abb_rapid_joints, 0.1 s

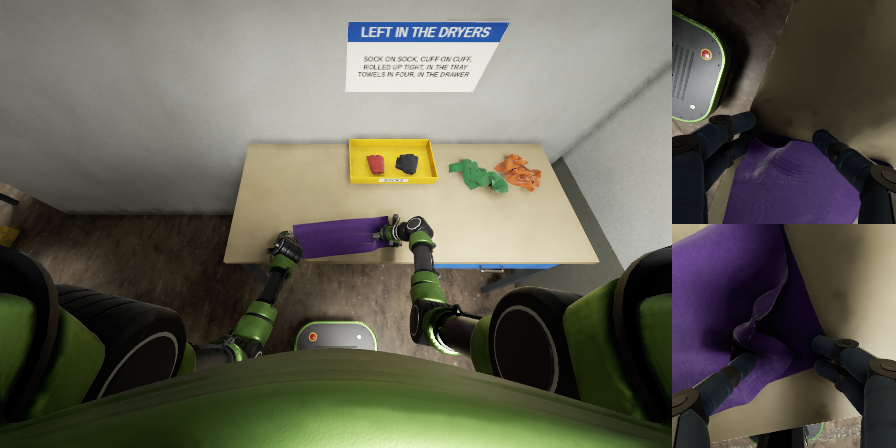R joints 10 4 68 46 -70 72, 507 -213 842, 17 2 -99, -18 -98 -5, 51, tips 0 -34 146, 12 33 147, -12 35 147. L joints -12 -8 82 -36 -40 -126, 458 186 843, 7 3 -100, 94 34 8, 51, tips 0 35 145, 12 -33 147, -12 -33 146. Torso joints 828. Base. Head 0 63. Camera 96 0 1813, 45 0 -89, 0 -100 0
T_ROB_R: MoveAbsJ [9.8,4.2,68.2,46.2,-69.5,71.5], vmax, fine, tool0;
T_ROB_R: g_MoveTo 51.0;
T_ROB_R: Set_thumb [0.0,-34.3,145.6];
T_ROB_R: Set_index [11.5,33.0,146.7];
T_ROB_R: Set_middle [-11.5,34.7,146.7];
T_ROB_L: MoveAbsJ [-12.5,-8.3,81.9,-36.0,-39.7,-126.5], vmax, fine, tool0;
T_ROB_L: g_MoveTo 50.8;
T_ROB_L: Set_thumb [0.0,34.6,145.5];
T_ROB_L: Set_index [11.5,-33.3,146.8];
T_ROB_L: Set_middle [-11.5,-33.5,146.3];
Set_torso [827.9];
Set_base [0.0,0.0,0.0];
Set_head [0.0,63.0];

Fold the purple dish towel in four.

T_ROB_R: MoveAbsJ [10.2,4.8,67.5,45.6,-70.5,71.5], vmax, fine, tool0;
T_ROB_R: Set_thumb [0.0,-34.3,145.7];
T_ROB_R: Set_index [11.5,33.1,146.6];
T_ROB_R: Set_middle [-11.5,34.1,146.9];
T_ROB_L: MoveAbsJ [-12.5,-8.4,82.1,-34.8,-40.3,-127.3], vmax, fine, tool0;
T_ROB_L: g_MoveTo 51.1;
T_ROB_L: Set_index [11.5,-33.5,146.8];
T_ROB_L: Set_middle [-11.5,-33.2,146.3];
Set_base [-0.1,0.0,0.0];
Set_head [0.1,63.0];
